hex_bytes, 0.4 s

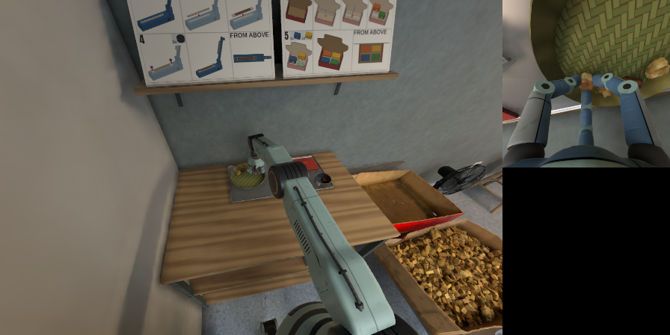R 29 717 710, 1 98 20, -77 -12 63, 17, tips 0 -16 146, 15 9 146, -14 8 145. Base. Camera 747, 0 70 72, 100 0 0

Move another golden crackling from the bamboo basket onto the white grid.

7AB73F66182485078FFC4800800800800800800800800800800800800
